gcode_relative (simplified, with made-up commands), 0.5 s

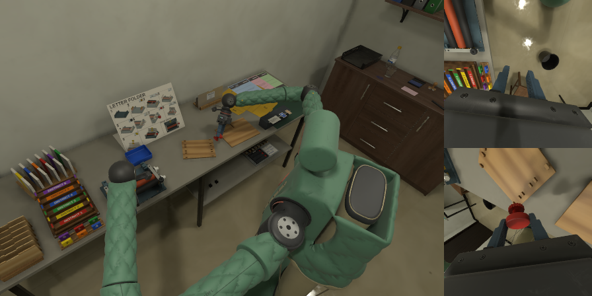R 624 -321 916, -10 56 -83, 5 -83 -56, 46. L 612 405 1105, -1 1 -100, -85 53 1, 36. Base. Camera 107 757 2052, 29 -63 -72, -86 -50 9

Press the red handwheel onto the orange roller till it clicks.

T1 G91 G1 X46.4 Y127.8 Z1.8 A4.7 B-24.1 C14.5 S35.9
T2 G91 G1 X0.1 Y0.4 Z-0.2
